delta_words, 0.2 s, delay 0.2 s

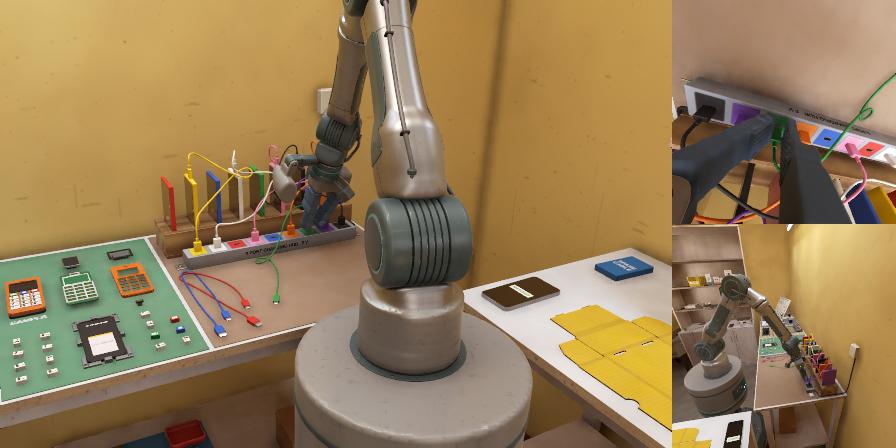R -48 565 1338, -25 94 22, -84 -10 -53, 13. Base. Camera 622, 1 39 92, 100 -3 0

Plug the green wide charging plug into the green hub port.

R down 8 tipaway 0 close 13 B500500500
